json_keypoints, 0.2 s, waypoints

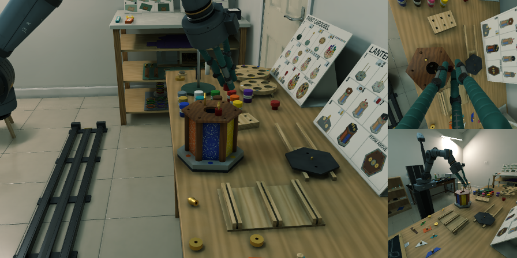R 749 167 1044, 39 27 -88, 73 49 48, 20. Base. Camera 569 -766 1360, 9 90 -43, 100 -10 0
{"arm": {"points": [701.5, 134.8, 1149.1, 733.8, 157.4, 1033.9, 763.3, 177.3, 1053.2]}, "base": [0.0, 0.0, 0.000]}

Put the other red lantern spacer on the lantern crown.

{"arm": {"points": [672.6, 152.7, 1152.8, 702.0, 179.4, 1038.1, 727.0, 199.9, 1055.1]}, "base": [0.0, 0.1, 0.000]}
